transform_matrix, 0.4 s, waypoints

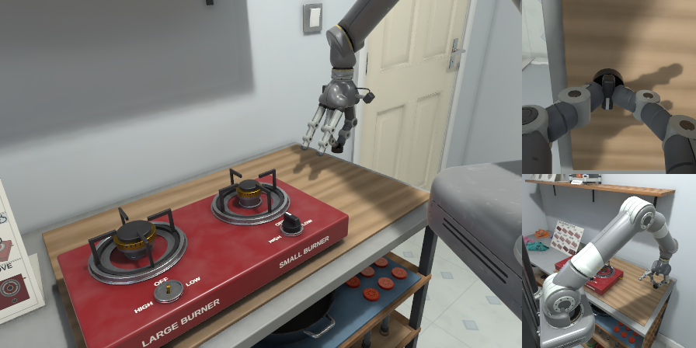R 658 140 921, -2 4 -100, -52 86 5, 6, tips 0 -17 175, 30 105 172, 0 12 176, -30 105 172. Base. Camera -275 455 1289, 90 -8 -43, -12 -99 -6
matrix: -0.857 -0.515 -0.025 0.658 -0.516 0.856 0.041 0.140 0.000 0.048 -0.999 0.921; gripper: 0.006; thumb: 0.000 -0.017 0.175; index: 0.030 0.105 0.172; middle: 0.000 0.012 0.176; ring: -0.030 0.105 0.172
base: 0.000 0.000 0.000

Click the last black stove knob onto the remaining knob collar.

matrix: -0.864 -0.503 -0.027 0.613 -0.504 0.863 0.041 0.186 0.002 0.049 -0.999 0.991; gripper: 0.000; thumb: 0.000 0.004 0.166; index: 0.030 0.103 0.173; middle: 0.000 -0.016 0.160; ring: -0.030 0.103 0.173
